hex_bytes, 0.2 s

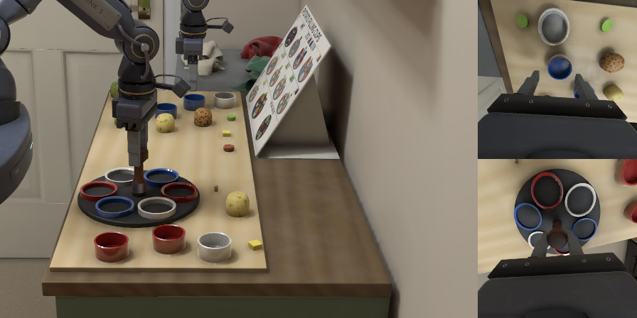R -173 577 1353, -1 100 0, -17 0 -99, 36. L -99 603 1909, 0 100 0, 4 0 -100, 72. Base. Camera 682, 1 39 92, 100 -3 0

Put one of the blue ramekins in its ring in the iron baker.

7F98058037F380DD22BD980D82F8EF800800800587800800800
